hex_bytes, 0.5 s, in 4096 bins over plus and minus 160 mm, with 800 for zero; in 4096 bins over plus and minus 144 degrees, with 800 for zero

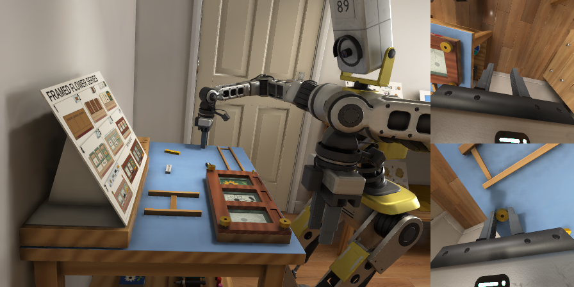R -9 390 1282, 0 100 0, -13 0 -99, 24. L 212 282 487, 0 100 0, 11 0 -99, 36. Base. Camera 403, 3 28 96, 99 -10 0

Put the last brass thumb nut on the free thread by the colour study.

80080B6B7800800800E04800800800800800800AD1800800800
